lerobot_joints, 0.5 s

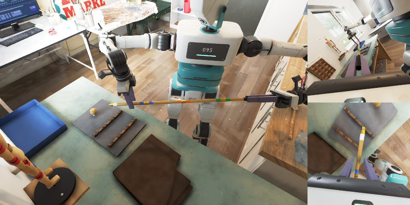R joints 106 67 -90 100 106 -103 120, 423 -347 1006, -6 11 -99, -99 -10 4, 39. L joints 7 91 -20 113 -4 60 -131, 370 196 1057, 9 -99 -10, -86 -3 -50, 14. Torso joints 325. Base. Camera 971 -147 1612, -68 -11 -73, -15 99 -1
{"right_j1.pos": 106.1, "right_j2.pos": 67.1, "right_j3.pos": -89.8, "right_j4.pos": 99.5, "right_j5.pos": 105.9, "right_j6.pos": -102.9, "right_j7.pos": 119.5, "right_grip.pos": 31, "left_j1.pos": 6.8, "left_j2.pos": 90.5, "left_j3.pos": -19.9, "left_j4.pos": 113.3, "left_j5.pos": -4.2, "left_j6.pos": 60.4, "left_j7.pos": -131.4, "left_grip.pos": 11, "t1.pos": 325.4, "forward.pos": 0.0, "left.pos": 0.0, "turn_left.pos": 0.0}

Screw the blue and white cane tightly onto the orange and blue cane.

{"right_j1.pos": 105.8, "right_j2.pos": 73.6, "right_j3.pos": -88.1, "right_j4.pos": 108.1, "right_j5.pos": 102.6, "right_j6.pos": -96.2, "right_j7.pos": 121.0, "right_grip.pos": 31, "left_j1.pos": 5.6, "left_j2.pos": 91.3, "left_j3.pos": -20.2, "left_j4.pos": 113.6, "left_j5.pos": -1.9, "left_j6.pos": 60.0, "left_j7.pos": -70.0, "left_grip.pos": 0, "t1.pos": 325.4, "forward.pos": 0.0, "left.pos": 0.0, "turn_left.pos": 0.0}
